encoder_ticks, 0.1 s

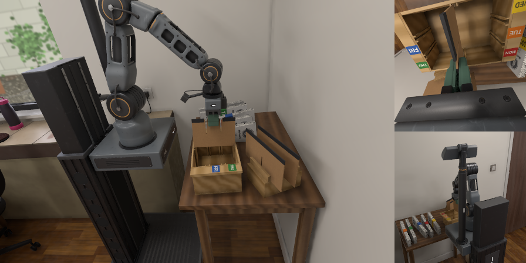R joints 5 6 129 -1 48 -9, 381 -28 238, -6 0 -100, -8 100 0, 2. Torso joints 569. Base. Camera 437 -743 606, -15 86 -49, 99 10 -12
2102,2121,3514,2041,2596,1947,2,569,0,0,2048

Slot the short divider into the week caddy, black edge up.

2102,2138,3513,2041,2580,1947,0,569,0,0,2048
